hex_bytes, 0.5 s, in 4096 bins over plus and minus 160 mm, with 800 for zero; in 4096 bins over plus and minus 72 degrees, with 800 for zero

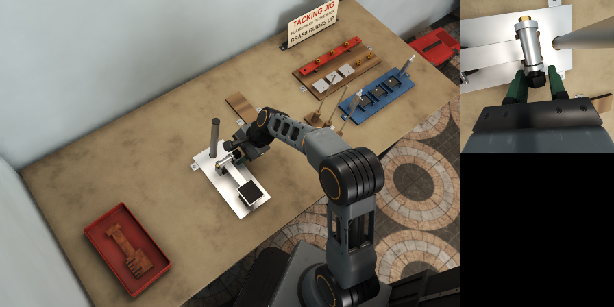R 105 1037 551, -42 91 -5, -59 -22 78, 38. Base. Camera 1088, 7 88 47, 100 -8 0

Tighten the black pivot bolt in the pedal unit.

7FE7E78059D97E48A3FFF800800800
